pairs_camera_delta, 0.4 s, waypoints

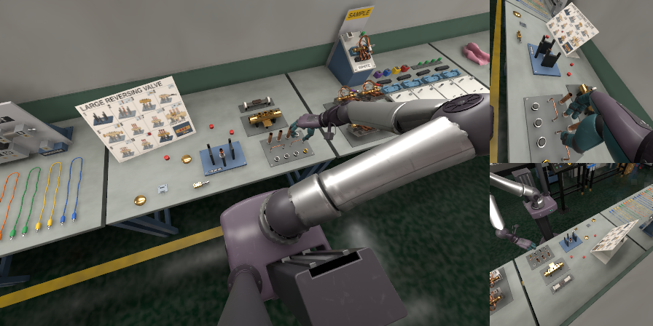R 248 -122 821, -3 44 90, -88 -43 18, 32, tips 15 23 124, 24 71 125, 6 70 125, -10 40 66, -21 39 59. Base. Camera 823, 0 -46 -89

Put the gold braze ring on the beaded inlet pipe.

position x=+73 y=+26 z=+63 rotation rx=-0.1 ry=+0.2 rz=+0.0 grip=+1 thumb thumb_x=+0 thumb_y=+0 thumb_z=+0 index index_x=+0 index_y=-1 index_z=+0 middle middle_x=+0 middle_y=+0 middle_z=+0 ring ring_x=+0 ring_y=+0 ring_z=+0 little little_x=+0 little_y=+0 little_z=+0 | base forward=+0 left=+0 turn_left=+0.0
